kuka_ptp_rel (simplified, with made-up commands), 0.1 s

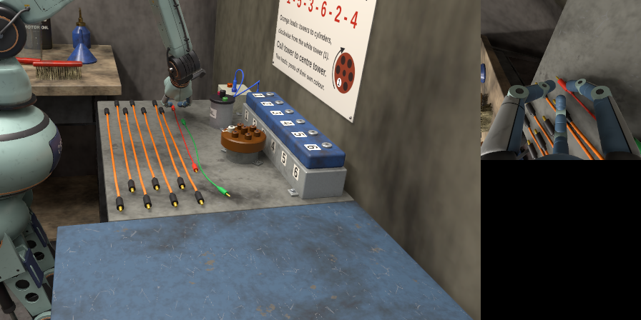R joints -15 48 107 86 43 29, 467 303 38, 4 72 -69, -3 -69 -72, 21, tips 0 -18 147, 16 9 147, -16 9 147. Torso joints 322. Base. Camera 192 -1217 552, 30 86 -42, 95 -29 8

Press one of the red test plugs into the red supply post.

GRIP(21.0)
